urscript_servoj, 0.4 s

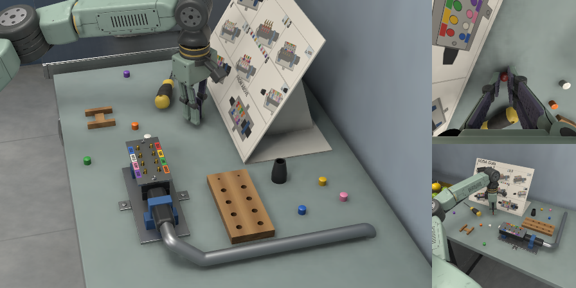R joints -56 103 83 77 79 99 38, 790 171 25, 0 0 -100, -86 -50 0, 13. Torso joints 581. Camera 521 -1103 905, 19 78 -60, 97 -24 0
servoj([-0.9842, 1.7983, 1.4527, 1.3390, 1.3742, 1.7342, 0.6583])
rq_move(227)
set_torso([0.581])

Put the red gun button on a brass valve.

servoj([-0.9763, 1.8365, 1.4279, 1.3176, 1.3453, 1.7702, 0.6508])
rq_move(255)
